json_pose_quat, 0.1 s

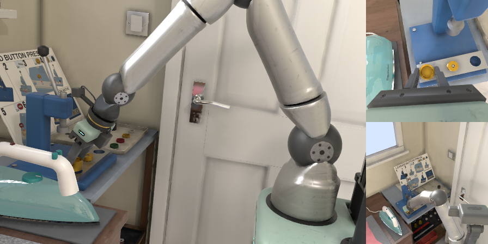R 603 42 71, 49 -7 -87, -14 -99 0, 39. Base. Camera 193 852 445, 17 -95 -28, -97 -21 11
{"arm": {"position": [0.603, 0.042, 0.071], "rotation": [0.019, 0.964, -0.066, 0.257], "gripper": 0.039}, "base": [0.000, 0.000, 0.000]}

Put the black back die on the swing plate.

{"arm": {"position": [0.603, 0.042, 0.060], "gripper": 0.029}}
